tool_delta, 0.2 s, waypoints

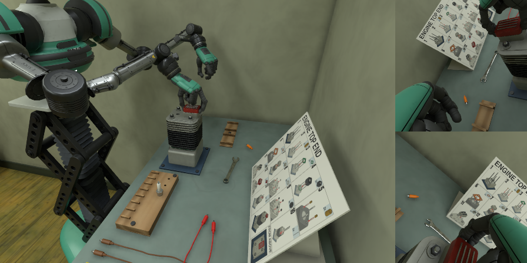R -26 346 786, 0 100 -2, 97 -1 -26, 46, tips 15 18 124, 24 79 125, 6 79 125, -10 43 56, -22 42 51. L 29 304 1019, 0 100 2, -56 -2 83, 10, tips 18 -29 106, 18 -64 108, 7 -44 74, -10 -40 66, -22 -39 59. Base. Camera 582, -1 49 87, 100 1 0

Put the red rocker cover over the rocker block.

R499499505501499500486t503527493i499484498m500484496r500500500l501499501 L499499501500500500501t500501500i500500500m500500500r500500500l500500500 B500500500
